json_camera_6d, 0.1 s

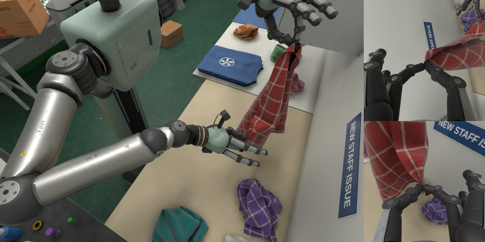R 201 62 612, 93 11 34, 22 56 -80, 0, tips 0 -11 144, 23 78 145, 0 5 144, -23 78 145. L 262 -196 456, 44 90 -6, -19 16 97, 0, tips 0 11 144, 23 -77 145, 0 -6 144, -23 -77 145. Base. Camera 1592, -4 -59 -81
{"right": {"position": [0.201, 0.062, 0.612], "rotation": [0.282, -0.818, -0.501, 0.220, 0.563, -0.796], "gripper": 0.000, "thumb": [0.000, -0.011, 0.144], "index": [0.023, 0.078, 0.145], "middle": [0.000, 0.005, 0.144], "ring": [-0.023, 0.078, 0.145]}, "left": {"position": [0.262, -0.196, 0.456], "rotation": [-0.877, 0.415, -0.241, -0.192, 0.157, 0.969], "gripper": 0.000, "thumb": [0.000, 0.011, 0.144], "index": [0.023, -0.077, 0.145], "middle": [0.000, -0.006, 0.144], "ring": [-0.023, -0.077, 0.145]}, "base": [0.000, 0.000, 0.000]}

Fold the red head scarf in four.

{"right": {"position": [0.189, 0.059, 0.598], "rotation": [0.270, -0.882, -0.387, 0.295, 0.458, -0.839], "gripper": 0.000, "thumb": [0.000, 0.010, 0.133], "index": [0.023, 0.079, 0.145], "middle": [0.000, -0.022, 0.127], "ring": [-0.023, 0.078, 0.145]}, "left": {"position": [0.263, -0.205, 0.472], "rotation": [-0.881, 0.405, -0.242, -0.206, 0.133, 0.970], "gripper": 0.000, "thumb": [0.000, 0.002, 0.140], "index": [0.023, -0.077, 0.146], "middle": [0.000, 0.005, 0.139], "ring": [-0.023, -0.077, 0.145]}, "base": [0.000, 0.000, 0.000]}
